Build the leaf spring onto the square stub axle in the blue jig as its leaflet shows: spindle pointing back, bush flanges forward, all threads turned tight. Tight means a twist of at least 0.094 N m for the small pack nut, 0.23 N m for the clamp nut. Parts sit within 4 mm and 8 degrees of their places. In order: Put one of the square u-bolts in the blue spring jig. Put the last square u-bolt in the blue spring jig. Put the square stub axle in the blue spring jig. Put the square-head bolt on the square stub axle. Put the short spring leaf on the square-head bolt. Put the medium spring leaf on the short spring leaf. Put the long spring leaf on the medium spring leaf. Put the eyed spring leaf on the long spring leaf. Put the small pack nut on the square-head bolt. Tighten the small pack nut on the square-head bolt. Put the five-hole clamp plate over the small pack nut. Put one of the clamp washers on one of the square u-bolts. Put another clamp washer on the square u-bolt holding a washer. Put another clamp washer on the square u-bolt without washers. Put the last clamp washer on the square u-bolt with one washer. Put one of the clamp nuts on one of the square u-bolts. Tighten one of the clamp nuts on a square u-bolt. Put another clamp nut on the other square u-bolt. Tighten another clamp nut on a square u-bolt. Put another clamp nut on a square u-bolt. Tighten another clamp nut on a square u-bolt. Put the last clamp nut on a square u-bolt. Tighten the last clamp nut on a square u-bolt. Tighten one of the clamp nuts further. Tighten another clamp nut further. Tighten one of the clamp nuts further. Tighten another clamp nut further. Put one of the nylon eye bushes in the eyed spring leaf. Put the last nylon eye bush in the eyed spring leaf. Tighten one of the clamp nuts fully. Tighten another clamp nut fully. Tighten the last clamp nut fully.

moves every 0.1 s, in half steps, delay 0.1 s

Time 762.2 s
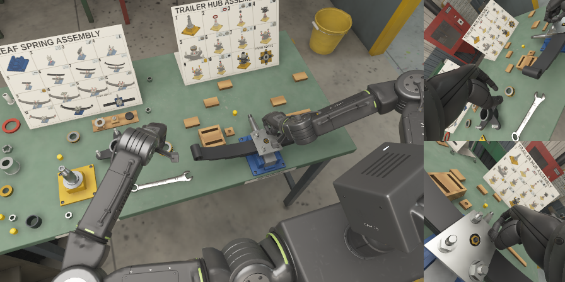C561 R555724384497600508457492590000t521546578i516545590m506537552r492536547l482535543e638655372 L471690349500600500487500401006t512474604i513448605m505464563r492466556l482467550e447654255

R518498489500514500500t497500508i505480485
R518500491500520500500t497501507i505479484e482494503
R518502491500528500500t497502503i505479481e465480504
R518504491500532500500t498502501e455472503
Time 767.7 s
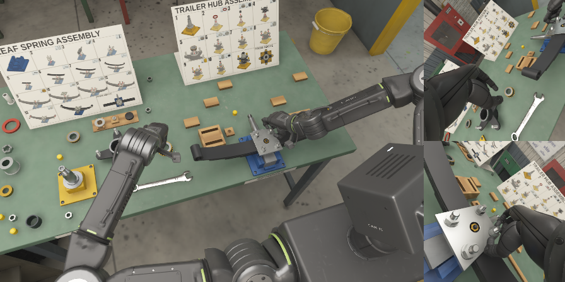C561 R558724383495600505431493572014t514520591i514558591m506536562r492534555l482533550e642644369 L471689349500600501487501401006t512474604i513448605m505464563r492466556l482467550e447654255

R498498499502454501500e518502495
R498498499502456501500t499500499e514502496
R498500499500470500500t500501499
R499500497
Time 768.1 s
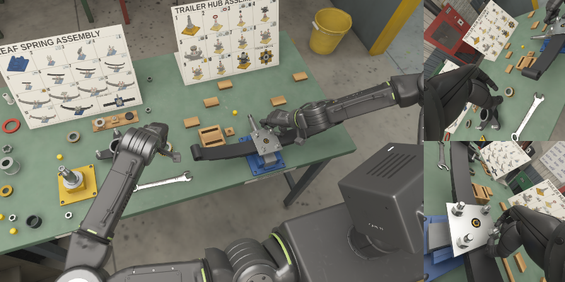C561 R557724383493600504413492549014t513520591i514558591m505536562r492534555l482533550e646645368 L472689349500600501487501401006t512474604i513448605m505464563r492466556l482467550e447654255

R499500497500496500500t501501500
Rm501501502
hold
R501500496t500503500i500497500m501501501
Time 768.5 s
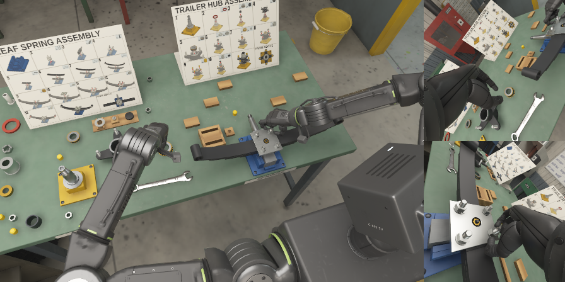C561 R557724383493600503410492543013t514521591i514558591m505536562r492534555l482533550e646645368 L472689349500600501487500401006t512474604i513448605m505464563r492466556l482467550e447654255

Rt501505499i501495500
hold
Rt500503500i500495500
Rt500502500i500495500
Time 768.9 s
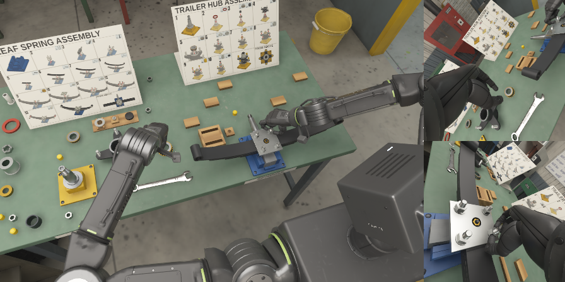C561 R557724383493600503410492543009t514524590i515554591m506537562r492534555l482533550e646645368 L471689349500600501487500401006t512474604i513448605m505464563r492466556l482467550e447654255

Rt500497500i500499500
Rt501507496i502491495m500499499r500500499l500500499
Rt502517490i504483488m500500497r500500498l500500498
Rt503524486i505478483l501500498
Rr500500498l501500498
Rt503525485i505477483m500500497r500500498l501500498
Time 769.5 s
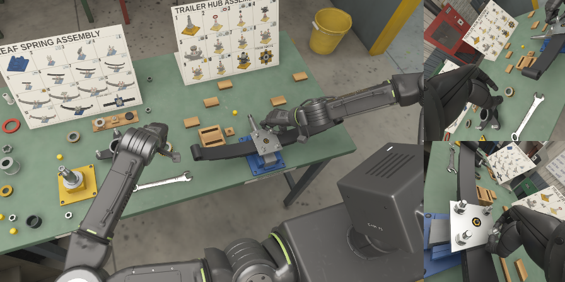C561 R557724383493600503410492543006t515526590i515551591m506537560r492534553l482533548e646645368 L471689349500600501487500401006t512474604i513448605m505464563r492466556l482467550e447654254

Ri505476482r500500498
Rm500500497r500500498l500500498
Rt503524484m500500497r500500498l500500498
hold
Rm500500498r500500498l500500498
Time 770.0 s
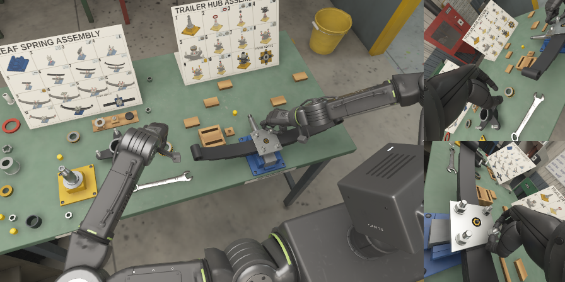C561 R557724383493600503410492543005t515526590i515551592m506537556r492534551l482533546e646645368 L471689349500600501487501401006t512474604i513448605m505464563r492466556l482467550e447654255

Rm500500498r500500498
hold
hold
hold
Ri505476481m500501499r499501499l500501499
hold
hold
hold
Rr500501499l500501500
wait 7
R499502496500510500500
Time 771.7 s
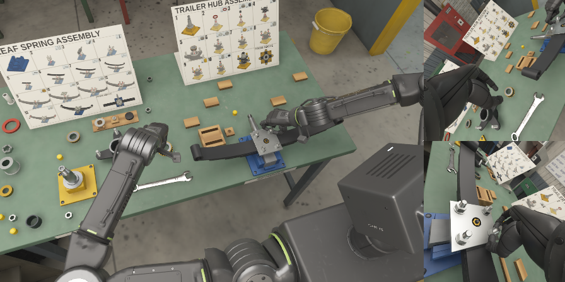C561 R557724383493600503410492543006t515527590i515552592m506538553r491535547l482535543e646645368 L472689349500600501487501401006t512474604i513448605m505464563r492466556l482467550e447654255

R499502496500522500500
R499502496502530501500
R499502496502532501500
R499502496500532500500
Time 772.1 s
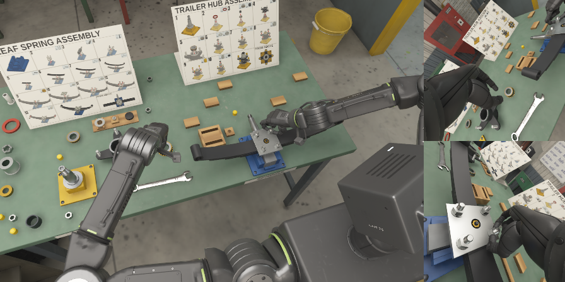C561 R557724383494600504416492554005t513527590i516552592m506538553r491535547l482535543e647647368 L472689349500600501487501401006t512474604i513448605m505464563r492466556l482467550e447654255

R501502498500534500500
R501502498500534500500
R501502498500534500500t507524483r500501500
R501502498500534500500
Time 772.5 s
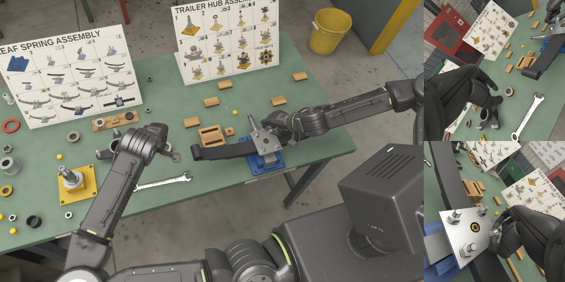C561 R557724383494600505426492567006t511527590i516552592m506538553r491535547l482535543e646651369 L471689349500600501487501401006t512474604i513448605m505464563r492466556l482467550e447654255

R503502499500534500500
R502502501502534501500
R502502501502534501500
R502502501502528501500t512524482i505475480
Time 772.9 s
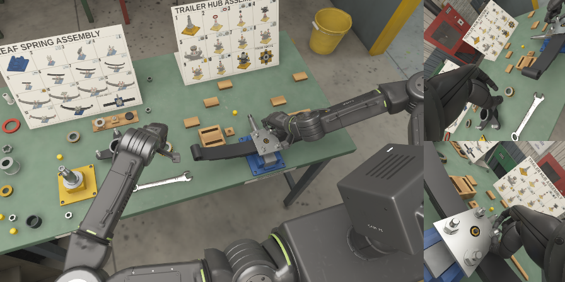C561 R557724382496600506442492581005t508527590i516552592m506538553r491536547l482535543e643653370 L471689349500600501487501401006t512474604i513448605m505464563r492466556l482467550e447654255

R504502501500522500500
R504502501499516502500e489500503
R504502501499514502500
R504502501500514500500
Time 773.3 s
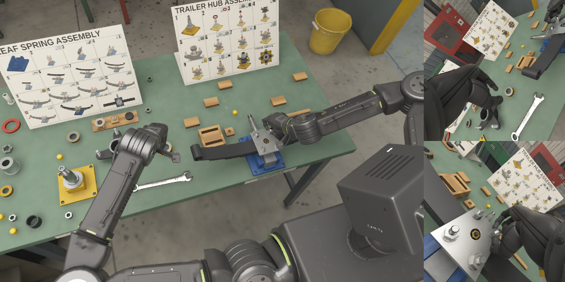C561 R556724382496600507451492587005t507527590i516552592m506538553r491536547l482535543e640654371 L471689349500600501487501401006t512474604i513448605m505464563r492466556l482467550e447654255

R504502501500514500500
R506502502502514501500t514525481i505476481
R506502502502514501500
R506502502502516501500
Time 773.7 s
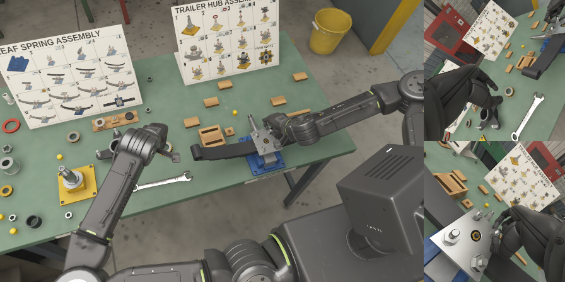C561 R556724382496600507456492590005t507527591i516552592m506538553r491536547l482535543e639654371 L471689349500600501487501401006t512474604i513448605m505464563r492466556l482467550e447654255

R506502502500516500500
R506502502500514500500e480492502
R506502500500514500500
R504502499500520500500e468482502
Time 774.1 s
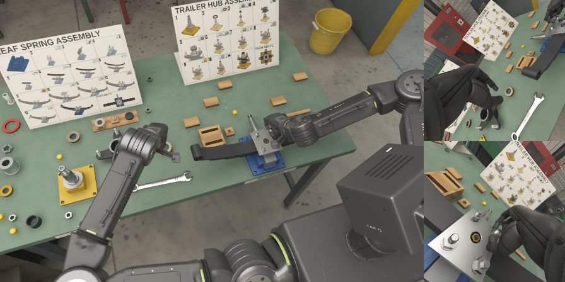C561 R556724382497600507463492593006t514526591i515552592m506538552r491536547l482535543e637654372 L471689349500600501487501401006t512474604i513448605m505464563r492466556l482467550e447654255

R504502499500528500500e461476503
R506502500500534500500e451470501
R506502500500536500500e452468500
R506502500502536501500e448470498
